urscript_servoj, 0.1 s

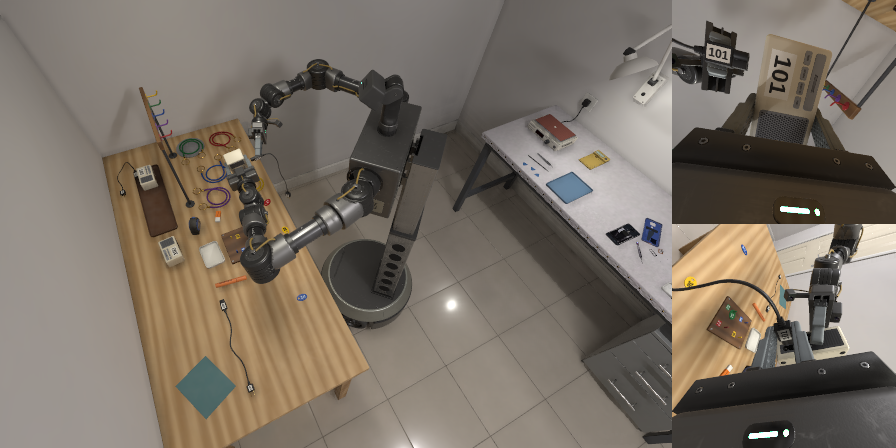R joints 88 19 -94 79 -26 46 157, 546 77 347, -32 88 -34, -12 32 94, 22. L joints 79 59 -101 120 17 -13 84, 594 166 374, 69 -73 -3, 72 68 -15, 70. Torso joints 785. Base. Camera -74 998 1450, 16 -53 -83, -94 -33 3
servoj([1.5384, 0.3240, -1.6350, 1.3740, -0.4471, 0.7965, 2.7335]) # right
rq_move(204) # right
servoj([1.3804, 1.0327, -1.7578, 2.0997, 0.2898, -0.2286, 1.4576]) # left
rq_move(93) # left
set_torso([0.785])
set_base([0.000, 0.000, 0.0000])

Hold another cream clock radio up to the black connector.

servoj([1.5325, 0.3063, -1.6366, 1.3460, -0.4449, 0.7966, 2.7288]) # right
rq_move(254) # right
servoj([1.3793, 1.0333, -1.7573, 2.1010, 0.2930, -0.2282, 1.4557]) # left
rq_move(116) # left
